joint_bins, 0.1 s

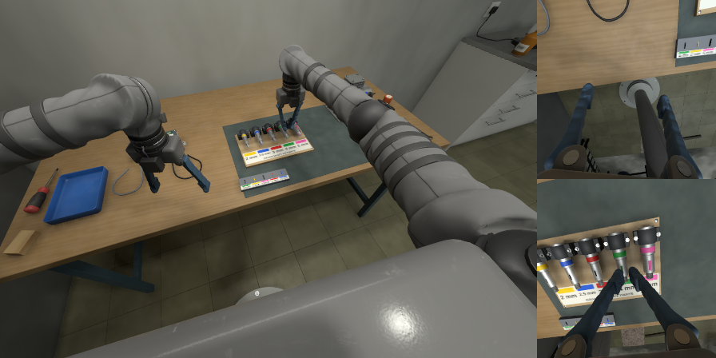R joints 75 20 -62 42 102 -115 51, 712 -268 75, 0 0 -100, 7 -100 0, 10. L joints 86 40 -83 118 129 -117 103, 440 135 161, 0 0 -100, -25 -97 0, 124. Camera 91 -19 596, 58 -15 -80, -26 -97 0

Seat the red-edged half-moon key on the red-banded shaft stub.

124 137 126 154 136 122 148 21 128 128 128 128 128 128 128 255
